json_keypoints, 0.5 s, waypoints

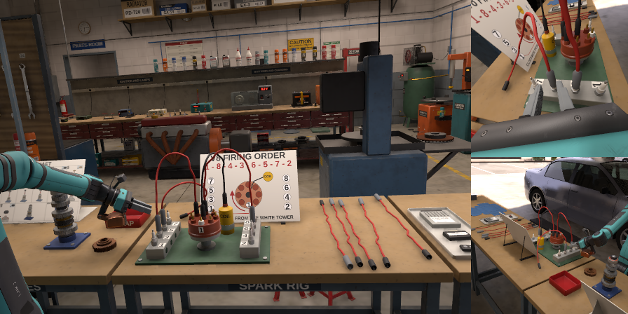R 553 -42 134, 49 -72 -50, -83 -56 0, 27. Base. Camera -482 -851 598, 90 38 -22, 37 -92 -7
{"arm": {"points": [494.7, 44.2, 193.2, 573.0, -28.6, 133.9, 534.0, -55.1, 133.8]}, "base": [0.0, 0.0, 0.000]}

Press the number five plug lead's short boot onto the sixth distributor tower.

{"arm": {"points": [648.6, 26.9, 225.4, 693.8, -22.5, 121.6, 638.1, -39.3, 121.7]}, "base": [0.0, 0.1, 0.000]}
